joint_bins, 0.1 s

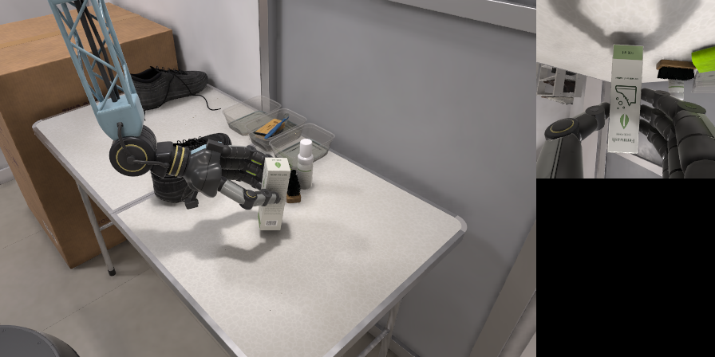R joints -38 55 -13 121 17 -57 -80, 770 285 124, 90 16 -42, -17 99 0, 42, tips 0 -34 176, 30 30 178, 0 30 178, -30 30 178. Torso joints 493. Camera 823 -417 675, -6 80 -60, 100 6 -2

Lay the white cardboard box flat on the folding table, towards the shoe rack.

132 120 129 126 127 151 125 45 128 128 128 128 128 128 128 128 128 128 128 128 128
